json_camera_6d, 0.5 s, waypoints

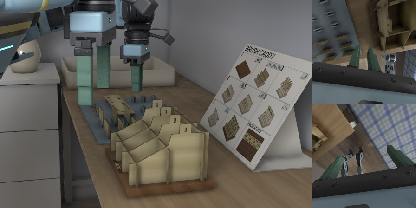R -96 -25 749, -2 97 25, -10 24 -96, 110. L -51 -46 1297, -2 97 24, -21 23 -95, 18. Base. Camera 1200, 2 -97 -24
{"right": {"position": [-0.096, -0.025, 0.749], "rotation": [0.994, 0.047, -0.094, -0.103, 0.245, -0.964], "gripper": 0.110}, "left": {"position": [-0.051, -0.046, 1.297], "rotation": [0.978, 0.065, -0.197, -0.207, 0.235, -0.950], "gripper": 0.018}, "base": [0.000, 0.000, 0.000]}

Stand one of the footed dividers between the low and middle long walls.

{"right": {"position": [-0.096, -0.025, 0.749], "rotation": [0.994, 0.047, -0.094, -0.103, 0.244, -0.964], "gripper": 0.110}, "left": {"position": [-0.126, -0.034, 1.409], "rotation": [0.685, 0.190, -0.703, -0.728, 0.152, -0.668], "gripper": 0.018}, "base": [0.000, 0.000, 0.000]}
